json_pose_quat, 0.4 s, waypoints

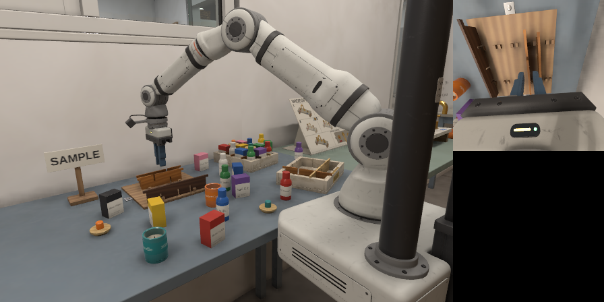R 642 301 90, -1 0 -100, 99 10 -1, 18. Base. Camera -288 583 368, 83 -49 -25, -51 -86 -3
{"arm": {"position": [0.642, 0.301, 0.090], "rotation": [0.002, -0.670, -0.743, 0.002], "gripper": 0.018}, "base": [0.000, 0.000, 0.000]}

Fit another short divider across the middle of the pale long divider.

{"arm": {"position": [0.641, 0.300, 0.047], "rotation": [0.000, -0.670, -0.742, 0.000]}}
